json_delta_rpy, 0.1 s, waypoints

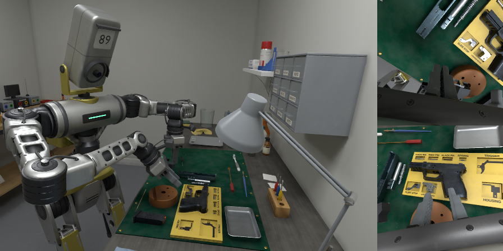R 416 91 987, 47 49 -74, 71 -70 -2, 30. L 320 210 998, -1 0 -100, 79 -62 -1, 3. Base. Camera 842 -518 1401, -51 82 -27, 84 54 4

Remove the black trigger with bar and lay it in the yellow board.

{"right": {"position": {"x": -86.8, "y": 33.3, "z": 50.0}, "rotation": {"roll": 2.6, "pitch": -2.8, "yaw": 3.3}}, "left": {"position": {"x": -0.3, "y": -0.8, "z": -0.4}, "grip": 0.00}, "base": {"forward": -0.2, "left": -0.1, "turn_left": 0.0}}
